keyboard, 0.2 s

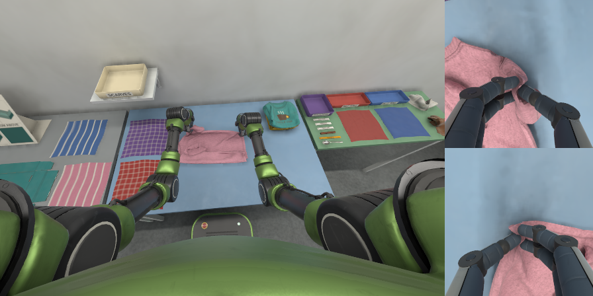R 117 818 553, 1 100 5, 36 4 -93, 0, tips 0 -6 142, 12 7 144, -12 8 145. L -197 795 567, -1 100 5, 30 -4 95, 0, tips 0 7 143, 12 -8 145, -12 -9 145. Base. Camera 1619, 0 88 48, 100 0 0

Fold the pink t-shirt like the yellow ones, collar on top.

R> r2 s4 i2 L> d1 r7 s9 i3
